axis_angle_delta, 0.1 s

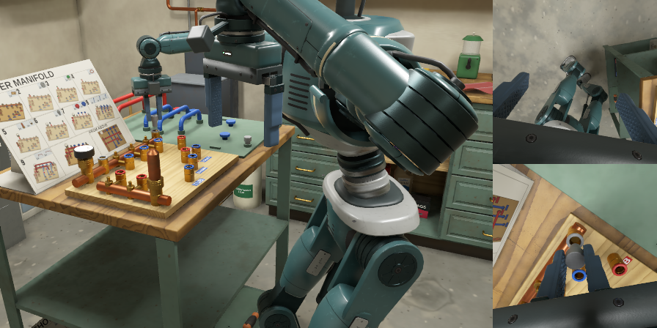R 454 -471 974, 0 0 -100, -96 -28 0, 22. L 270 309 1186, 0 1 -100, 58 -82 0, 110. Base. Camera 340 953 1399, -11 -92 -39, -99 12 0

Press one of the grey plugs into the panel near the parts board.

right position: 0.0 0.0 -0.1; rotation: 0.21 -0.41 0.89 0.1; gripper: 1.2
base: 0.0 0.0 0.0
